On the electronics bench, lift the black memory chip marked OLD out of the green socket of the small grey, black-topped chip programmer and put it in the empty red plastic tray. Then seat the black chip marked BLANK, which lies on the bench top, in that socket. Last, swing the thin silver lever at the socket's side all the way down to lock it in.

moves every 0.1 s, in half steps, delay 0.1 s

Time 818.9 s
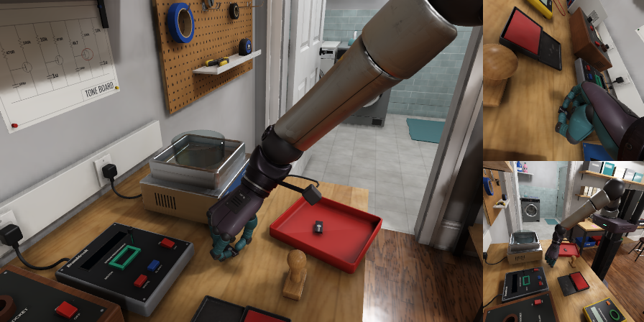C527 R493607365489599513425500434004t518533606i518559608m507544565r490540558l479540553e556492334

R503492501
R502484499
R500476500
R497472499500504504500
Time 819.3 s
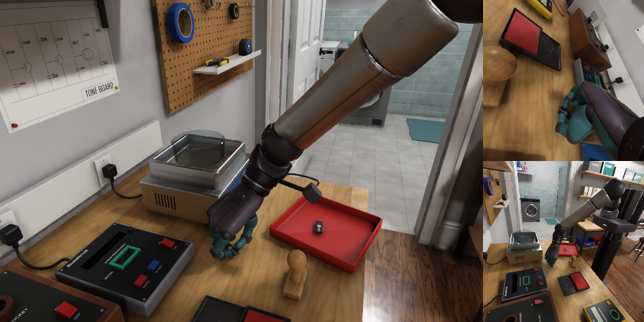C527 R493606365489599513425500434004t518533607i518559608m507544564r490541558l478541552e556491334

R492470498500510509500
R484462495498520517500
R478454494498528522500
R470446492496534525500
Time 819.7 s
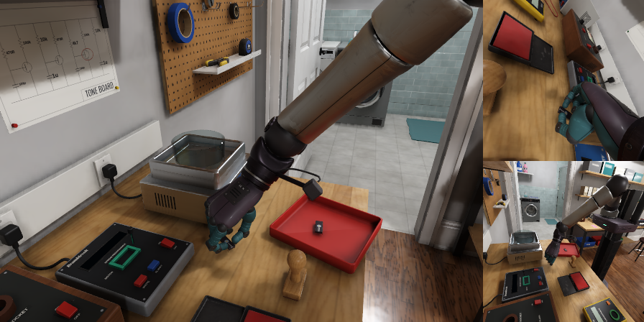C527 R491601365484598513421496439004t518533607i518559608m507544564r490541558l478541552e558488332

R465444490496538525500
R460446490493540525500e522484462
R452448488492540523500
R447454486490542519500
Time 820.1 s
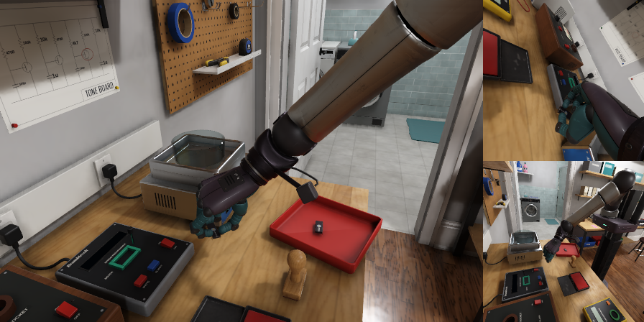C527 R484592363474595515412483457004t518533607i518559608m507544564r490541558l478541552e562483328

R437458482490542515500
R429468480490544510500
R425478480489544504500
R422488480489544497500
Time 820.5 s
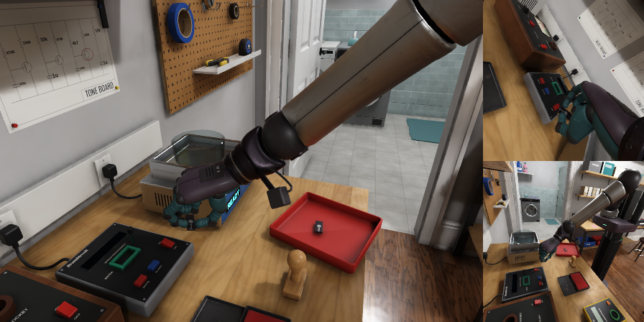C527 R472586360471594516405474483004t518533607i518559608m507544564r490541558l478541552e564482323

R422496480488544491500
R423500481489542485500
R426502482492542482500
R428504486493540479500
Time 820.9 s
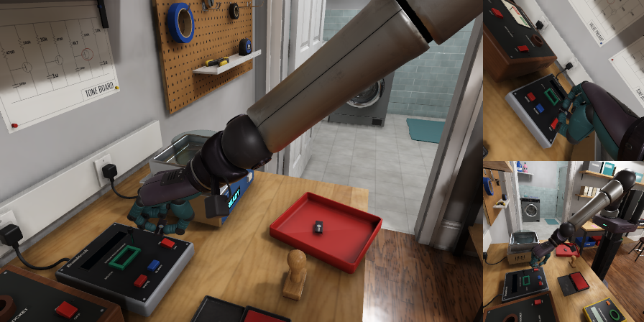C527 R460587357482597516402480507004t518533607i518559608m507544564r490541558l478541552e560483331

R432508485496538477500
R436516488497538474500
R443522488497536474500
R461530492497528479500
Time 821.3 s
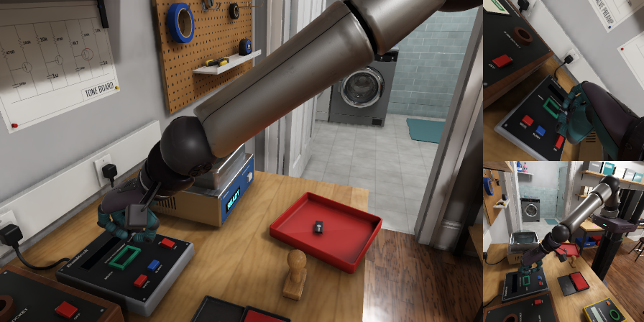C527 R449589354499599516404494528004t518533607i518559608m507544564r490541558l478541552e553493342

R479532496498518488500
R493528499
R498522501
R501514502
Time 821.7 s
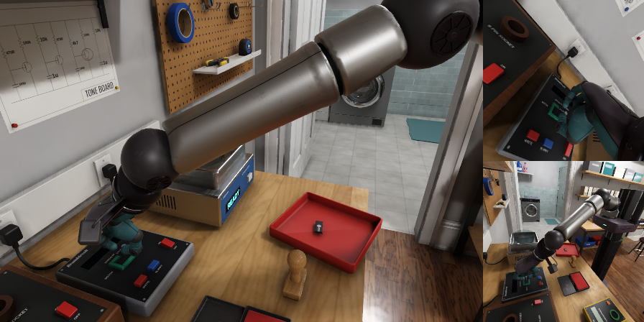C527 R446594353506599515407500536004t518533607i518559608m507544564r490541558l478541552e551504345

R503508501500500500500
R503500501
hold
hold
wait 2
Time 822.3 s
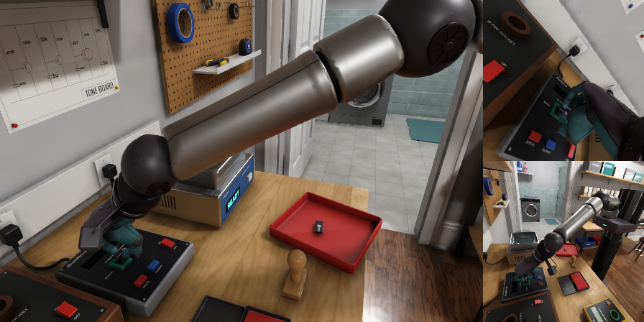C527 R446595353506599515407500536004t518533607i518559608m507544564r490541558l478541552e551506345

R503498501t499503498i501494497r500501500
R501500502
R500500500
R501502502
R503504501
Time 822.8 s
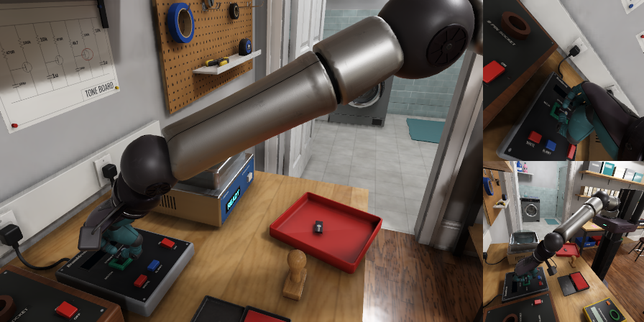C527 R446596353506599515407500536004t517533607i518559608m507544564r490542558l478541552e550507345

R503504501
R503506501
R503504501
R504506503
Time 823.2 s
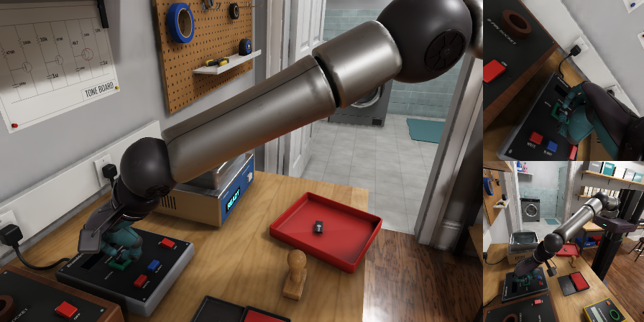C527 R446597353506599515407500536004t517533607i519559608m507544564r490542558l478541552e550508345

R504504503
R504504503
R503504501
hold
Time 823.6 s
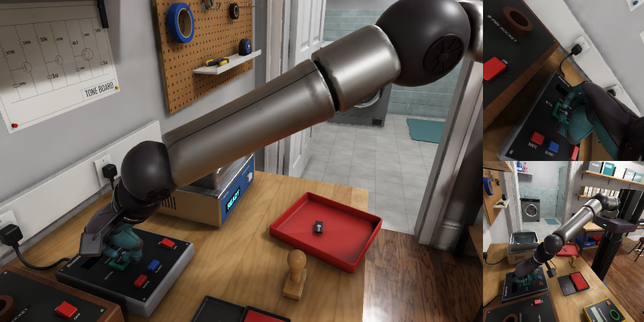C527 R446598353506599515407500536004t517533607i519559608m507544564r490542558l478541552e550509345

hold
hold
R503500501
R504498500500502500500
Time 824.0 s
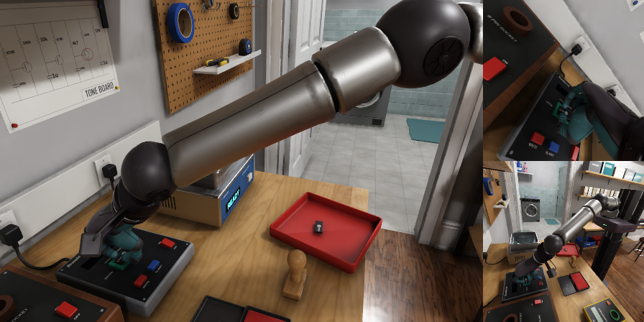C527 R446598353506599515407500536004t517533607i518559608m507544564r490542558l478541552e550509345

R504496500500504500500
R503496498
R503496498500504500500
hold
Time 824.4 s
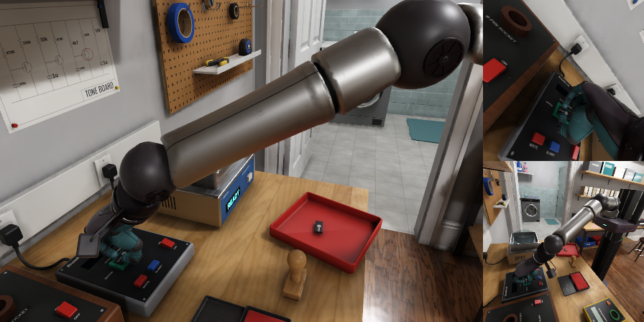C527 R446598353506599515407500538004t517533607i519559608m507544564r490542558l478541552e550509345

R503500501
hold
R504504503
hold
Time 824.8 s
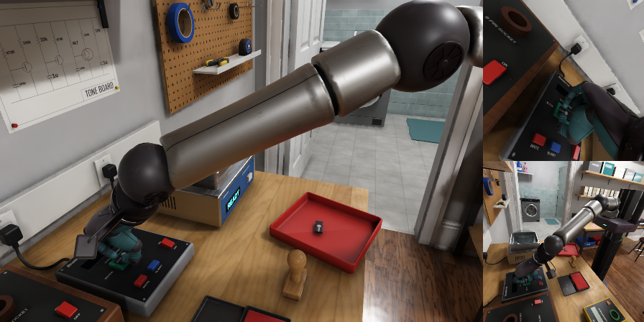C527 R445598353506599515408500538004t517533607i519559608m507544564r490542558l478541552e550510345

hold
hold
hold
Rt500501499i500497499
R503498501t500501500i500499500
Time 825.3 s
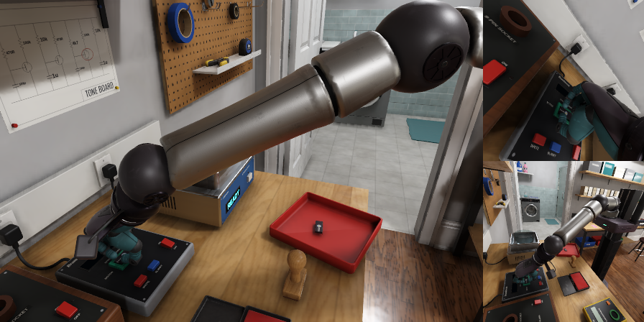C527 R445598353506599515408500538004t517533607i519559608m507544564r490542558l478541552e550511345

Rt500498500i500502500
Rt500495501i500505500
Rt500489500i499513500m500499502r500500502l500500502
Rt499488500i498519499m500499505r500500503l501498503
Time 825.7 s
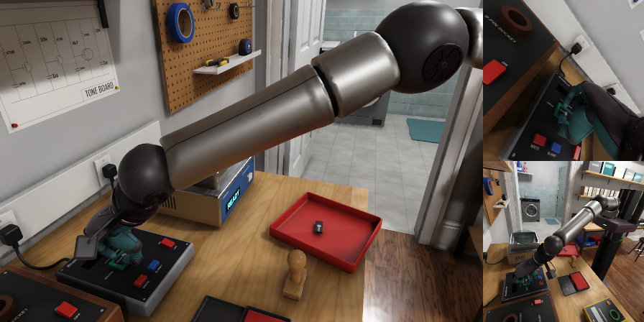C527 R445598353506599515408500538009t517529607i518562608m507544565r490542558l478541552e550511345

Rt499490501i497518499m500499507r500499504l501497503
Rt500495499i499507499m500500506r500500504l501498503
Rt500499499i500499500m500500504l500499503
R504490503t500500499i500496501m500500503r500500502
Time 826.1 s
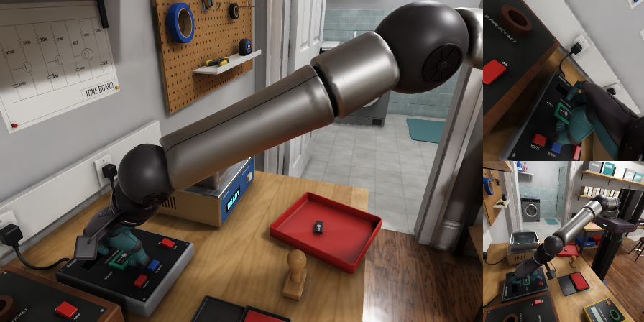C527 R445598353506599515408500538029t516518607i516580607m507543572r490541562l479539556e550511345

R505482502r500500502l500500502
R507468505497500502500
R511456508492498502500r500499501
R515454519483496507500r500499501l500501501
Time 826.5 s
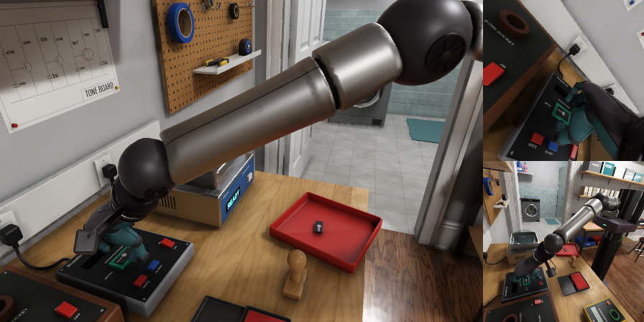C527 R446596353506599515408500538027t516518606i516576608m507543574r490541565l478538559e550508345

R525464532474494510500
R530476541474494510500
R531486542r500500501
R525492536
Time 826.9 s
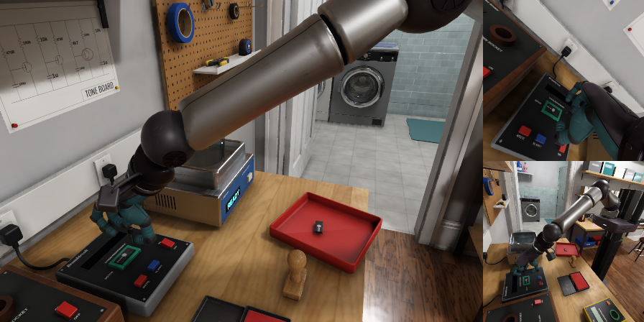C527 R449590357501600502407500536027t516518606i516576608m507543574r490540565l478539559e552495350

R519496530
R513498520
hold
hold
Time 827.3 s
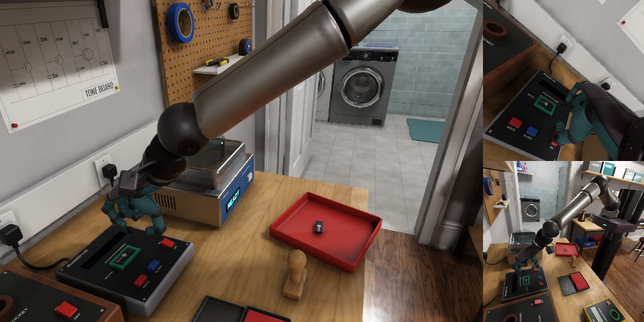C527 R451590362500600500406500535027t516518606i516576608m507543574r490540566l478539559e553489353

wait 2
R506500499
R512500498
R518500495
R522500494
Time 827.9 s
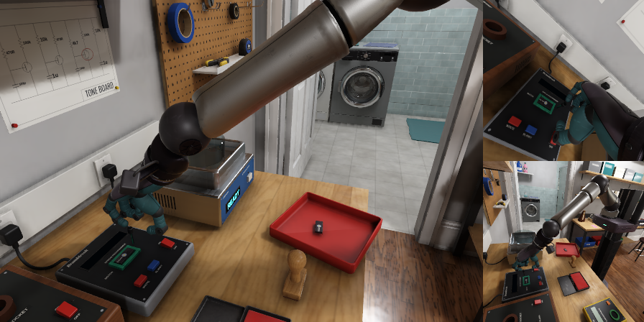C527 R452590362500600500406500535027t516518606i516576608m507543574r490540566l478539559e553488353

R526502493
R530506492i500498500
R532510491
R529514491i500498500
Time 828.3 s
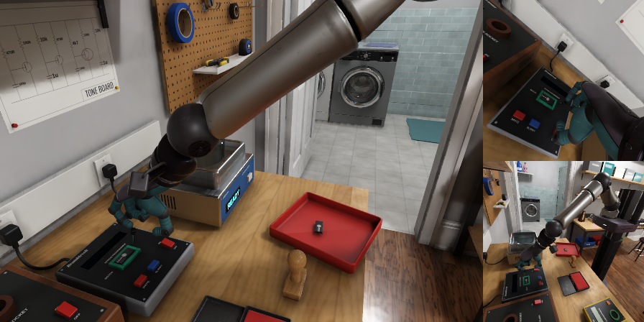C527 R456590360500600500406500535027t516518606i516577608m507543574r490540566l478539559e554485351

R526516493
R523516492i500498499
R519516494
R518516495
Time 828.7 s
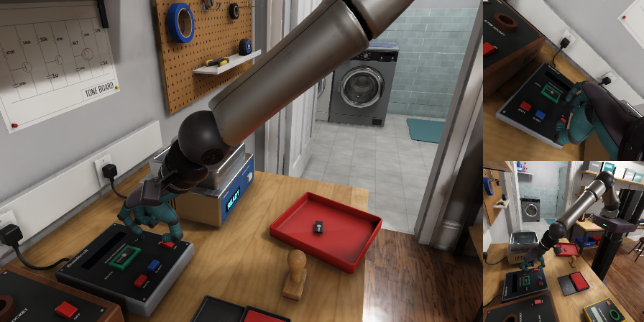C527 R459593359500600500406500535027t516518606i516576607m507543574r490540566l478539559e555485348

R514516497
R512516498
R508512498i500499501
R506510499
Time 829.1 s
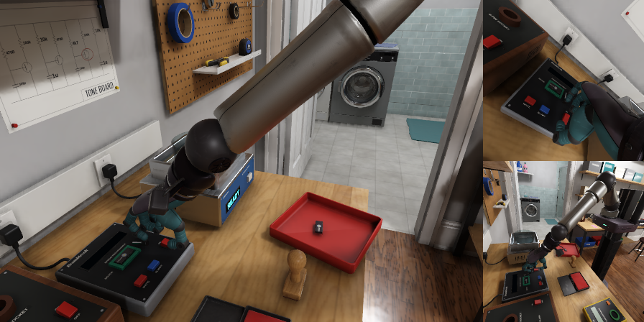C527 R461596358500600500406500535026t516518606i516575607m507543574r490540566l478539559e555486346

hold
hold
hold
R504502503
R504504503i500501501
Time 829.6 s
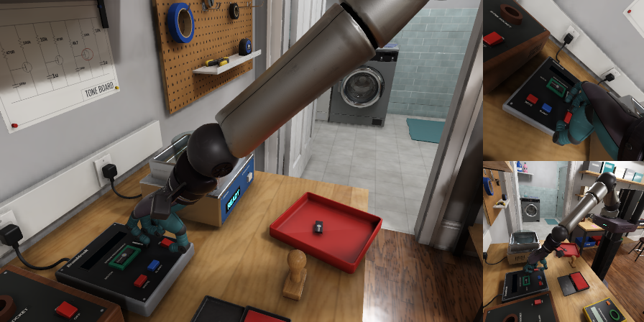C527 R461597358500600500406500535026t516518606i516574607m507543574r490540566l478539559e555486346

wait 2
R504496503
R504486503i499502501
R508470502
R515450503
R531428503498500505500
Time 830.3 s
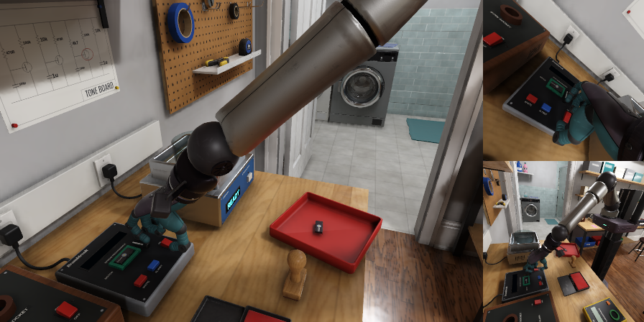C527 R462596358500600500406500535027t516518606i516576608m507543574r490540566l478539559e555485346

R551412501499500514500
R572406501499500523500i500499499
R587408499500500532500
R588418501500500532500
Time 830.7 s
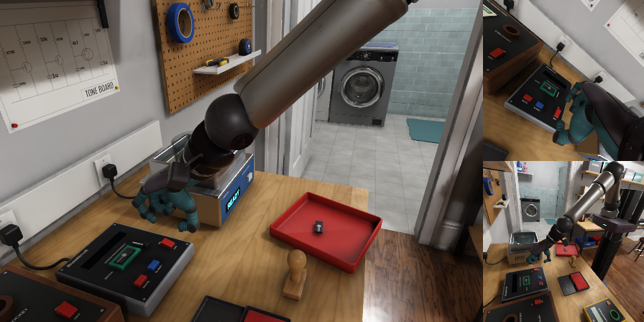C527 R469581358492600500407492535027t516518606i516576608m507543574r490540566l478539559e565469337

R580430503499500531500
R562446504499500523500e558486415
R546460504499502519500e543496437
R527474503e526500460
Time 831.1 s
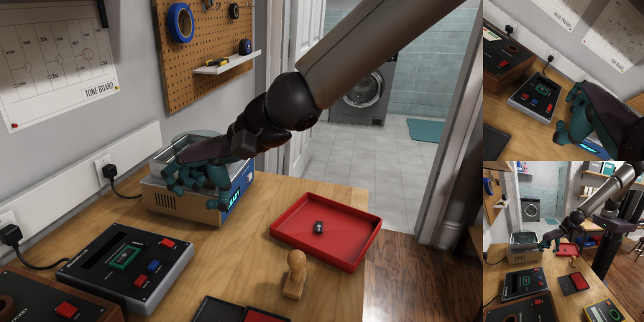C527 R480572358477597500409479535026t516518606i516576607m507543574r490540566l478539559e574465325

hold
hold
hold
hold
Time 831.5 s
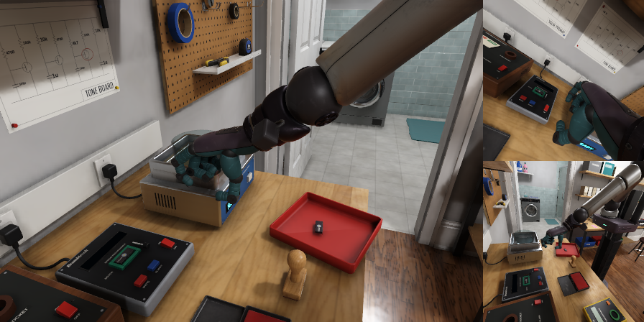C527 R483568359473596500410474536026t516518606i516576607m507543574r490540566l478539559e577465320

hold
hold
hold
hold
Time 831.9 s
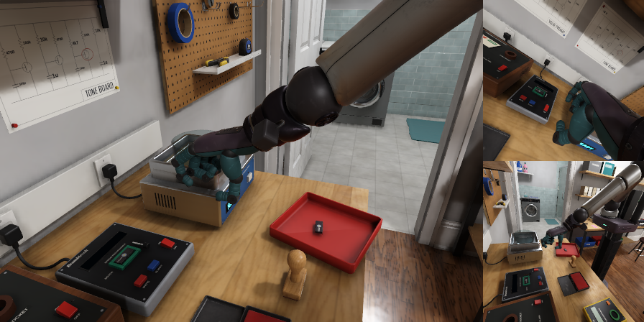C527 R483568359473596500410475536026t516518606i516576607m507543574r490540566l478539559e577465320

hold
hold
hold
hold
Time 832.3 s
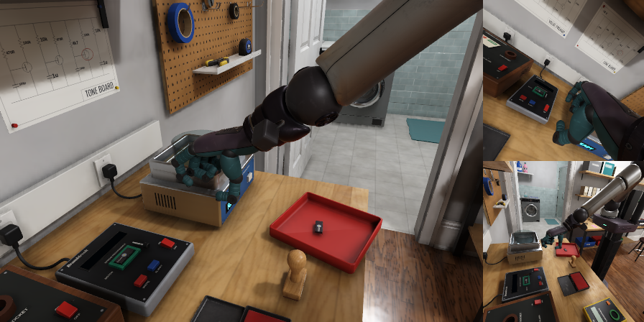C527 R483568359473596500410475536026t516518606i516576607m507543574r490540566l478539559e577465320

done
